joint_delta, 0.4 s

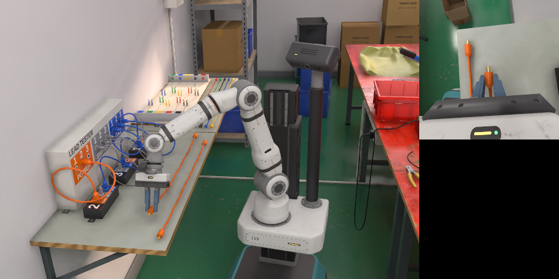R joints 49 10 103 26 55 -70, 457 -337 49, 43 6 -90, 13 -99 0, 17. Torso joints 228. Base. Camera 1663 315 897, -86 -31 -41, -31 95 -5

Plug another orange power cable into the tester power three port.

R513430428417563758483 B500500500
